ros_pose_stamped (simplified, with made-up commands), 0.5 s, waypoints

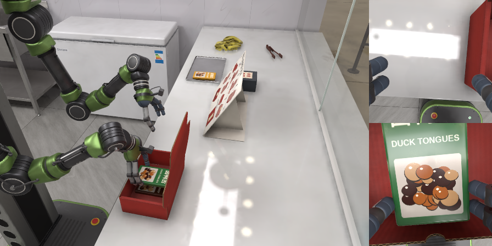R 545 -4 873, 23 -1 -97, -1 -100 0, 80, tips 0 -48 145, 12 49 147, -12 49 146. L 538 215 958, 36 -1 -93, -1 -100 0, 93, tips 0 56 145, 12 -54 147, -12 -54 147. Base. Camera 871 -707 1661, -18 78 -60, 98 22 -1
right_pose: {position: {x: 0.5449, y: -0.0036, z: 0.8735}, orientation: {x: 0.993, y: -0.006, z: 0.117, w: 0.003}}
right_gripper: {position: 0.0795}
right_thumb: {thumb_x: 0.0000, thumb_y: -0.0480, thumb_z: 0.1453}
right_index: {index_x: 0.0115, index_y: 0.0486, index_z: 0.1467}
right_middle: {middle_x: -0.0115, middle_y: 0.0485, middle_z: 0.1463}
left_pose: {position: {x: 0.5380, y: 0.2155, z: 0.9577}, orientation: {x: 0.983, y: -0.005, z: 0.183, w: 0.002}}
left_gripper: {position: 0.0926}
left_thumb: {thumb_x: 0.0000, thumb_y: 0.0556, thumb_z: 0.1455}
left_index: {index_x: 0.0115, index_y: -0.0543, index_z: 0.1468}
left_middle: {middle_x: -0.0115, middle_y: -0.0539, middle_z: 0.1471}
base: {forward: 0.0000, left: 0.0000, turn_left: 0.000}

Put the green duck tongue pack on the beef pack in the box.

right_pose: {position: {x: 0.5469, y: -0.0032, z: 0.8363}, orientation: {x: 0.996, y: -0.006, z: 0.093, w: 0.000}}
right_gripper: {position: 0.0650}
right_thumb: {thumb_x: 0.0000, thumb_y: -0.0440, thumb_z: 0.1453}
right_index: {index_x: 0.0115, index_y: 0.0456, index_z: 0.1467}
right_middle: {middle_x: -0.0115, middle_y: 0.0445, middle_z: 0.1463}
left_pose: {position: {x: 0.5385, y: 0.2151, z: 0.9578}, orientation: {x: 0.983, y: -0.004, z: 0.183, w: 0.001}}
left_thumb: {thumb_x: 0.0000, thumb_y: 0.0558, thumb_z: 0.1454}
left_index: {index_x: 0.0115, index_y: -0.0542, index_z: 0.1467}
left_middle: {middle_x: -0.0115, middle_y: -0.0543, middle_z: 0.1470}
base: {forward: 0.0000, left: -0.0001, turn_left: 0.000}
